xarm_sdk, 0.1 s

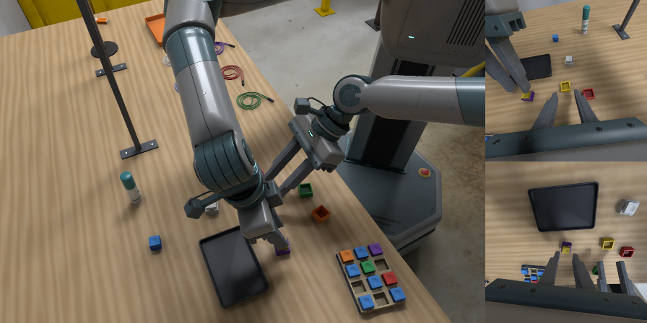R 671 -259 68, -15 31 -94, -90 -44 0, 32. L 554 -297 54, 37 -48 -79, -79 -61 0, 41. Camera 1004 -203 718, -58 -21 -78, -30 95 -3
right.set_servo_cartesian([671.2, -258.7, 68.3, -179.9, 19.9, -63.6])
right.set_gripper_position(211)
left.set_servo_cartesian([554.1, -297.3, 54.1, -179.7, -37.3, -52.7])
left.set_gripper_position(274)

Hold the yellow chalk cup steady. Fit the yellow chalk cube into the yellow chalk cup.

right.set_servo_cartesian([671.7, -256.3, 67.3, -179.7, 19.9, -63.6])
left.set_servo_cartesian([552.6, -294.9, 54.0, -179.8, -37.3, -52.2])
